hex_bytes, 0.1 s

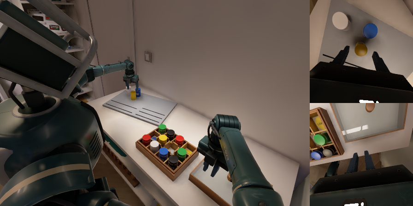R 207 488 332, 0 100 0, 70 0 -72, 20. L -165 544 1084, 6 98 19, 95 0 -30, 70. Base. Camera 1500, 1 53 85, 100 -2 0

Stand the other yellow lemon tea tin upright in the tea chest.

800800800800800800D237E38068558008008005DE800800800
